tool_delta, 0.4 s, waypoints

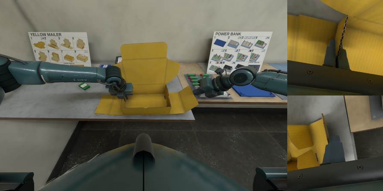R 263 365 368, -44 81 38, 88 48 -1, 0. L -104 412 387, 7 94 33, 100 -6 -2, 2. Base. Head 0 46. Camera 438, 0 72 70, 100 0 0

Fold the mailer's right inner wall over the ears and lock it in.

R499464501512500505501 L492503510507494504498 B500500500 E498499
